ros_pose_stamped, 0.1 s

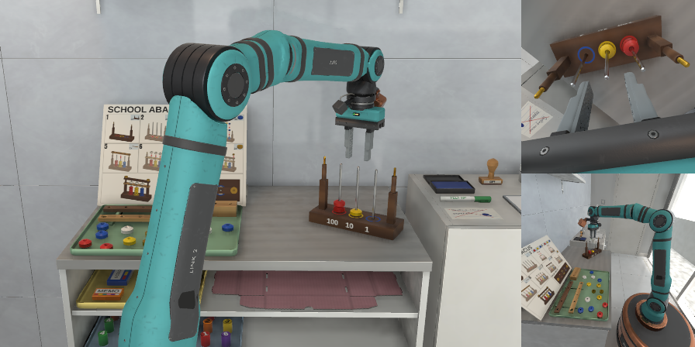R 742 -256 195, 0 0 -100, 26 96 0, 38. Camera -659 -412 599, 91 27 -31, 28 -96 0
pose: {position: {x: 0.7421, y: -0.2564, z: 0.1949}, orientation: {x: 0.133, y: 0.991, z: -0.001, w: 0.002}}
gripper: {position: 0.0384}

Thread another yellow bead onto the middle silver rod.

pose: {position: {x: 0.7290, y: -0.2252, z: 0.2009}, orientation: {x: 0.133, y: 0.991, z: -0.001, w: 0.002}}
